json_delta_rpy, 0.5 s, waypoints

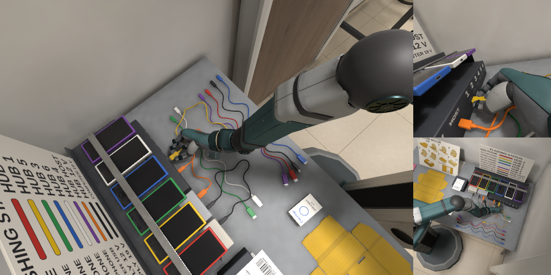R 538 492 39, 7 83 -55, 100 -9 -1, 3, tips 15 35 124, 16 60 125, 7 45 63. Base. Camera 325 498 719, 26 -17 -95, -65 -75 -5

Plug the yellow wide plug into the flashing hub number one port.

{"arm": {"position": {"x": -1.0, "y": 4.7, "z": 0.0}, "rotation": {"roll": 0.0, "pitch": 0.0, "yaw": 0.5}, "grip": 0.00, "thumb": {"thumb_x": 2.3, "thumb_y": 16.5, "thumb_z": -5.3}, "index": {"index_x": 2.5, "index_y": -17.2, "index_z": -6.1}, "middle": {"middle_x": 0.0, "middle_y": -0.4, "middle_z": 0.4}}, "base": {"forward": 0.1, "left": 0.0, "turn_left": 0.0}}
